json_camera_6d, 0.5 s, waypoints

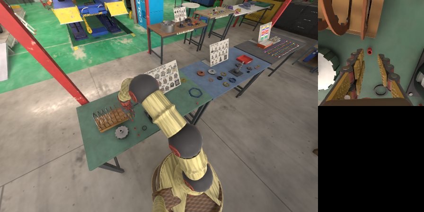R -252 99 977, 0 59 81, 70 -58 42, 28. Base. Camera 927, 0 -59 -81
{"arm": {"position": [-0.252, 0.099, 0.977], "rotation": [-0.715, -0.565, 0.411, 0.699, -0.577, 0.422], "gripper": 0.028}, "base": [0.000, 0.000, 0.000]}

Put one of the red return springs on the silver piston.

{"arm": {"position": [-0.257, 0.123, 1.010], "rotation": [-0.720, -0.561, 0.408, 0.694, -0.585, 0.421], "gripper": 0.028}, "base": [0.000, 0.000, 0.000]}
